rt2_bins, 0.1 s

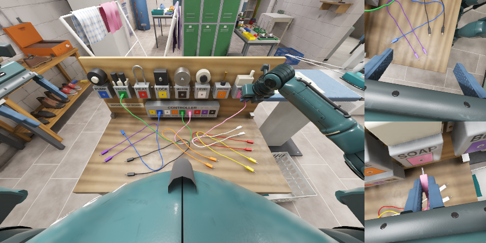R 572 -299 207, 54 0 -84, 0 -100 0, 12. L 380 404 326, 0 -44 -90, -100 0 0, 110. Base. Head 0 49. Camera 107 0 575, 66 0 -75, 0 -100 0

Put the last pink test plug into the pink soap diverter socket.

0 130 127 128 128 129 128 255 128 128 128 128 128 128 0 128 128 128 128 128
